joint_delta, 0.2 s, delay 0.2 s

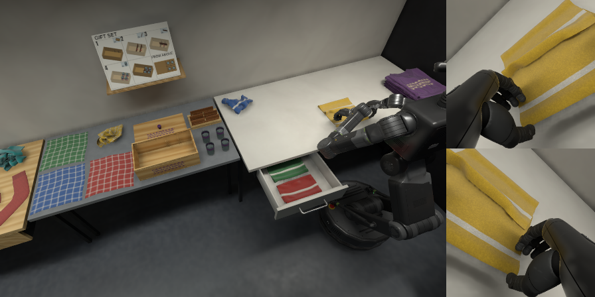R joints 34 33 -57 128 11 -96 63, 391 -103 850, 3 -1 -100, 100 0 3, 38, tips 15 20 124, 21 73 125, 4 73 125, -12 73 122, -27 76 109. L joints 31 29 -54 127 8 -97 60, 391 94 848, 3 0 -100, -100 0 -3, 38, tips 15 -20 125, 21 -74 125, 4 -73 125, -12 -73 121, -28 -76 109. Torso joints 301. Base. Camera -500 1153 2004, 63 -16 -76, -31 -95 -6

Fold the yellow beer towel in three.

R500500500498500501499499t500500500i500500500m500500500r500500500l499500500 L510493508489514498493501t500500500i501500500m500499500r500500500 B500500500
